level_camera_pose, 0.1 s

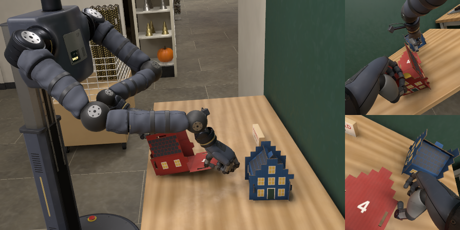R 113 707 1136, -15 97 21, 96 19 -19, 23, tips 16 20 107, 17 73 108, 6 43 74, -10 40 66, -22 39 59. L -121 630 1257, 32 93 -17, -94 34 10, 0, tips 17 -41 106, 19 -53 108, 7 -45 63, -10 -43 56, -22 -42 51. Base. Camera 1555, -3 39 92, 100 7 0
R528677534485597521596519481023t500500500i500500500m500500500r500500500l500500500 L470657564532593483406534510000t500500500i500500500m500500500r500500500l500500500 B500500500

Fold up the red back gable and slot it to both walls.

R530677540485597521596519481023m500501499l501500499 L470658564531593483406533510000t503483489i504517487
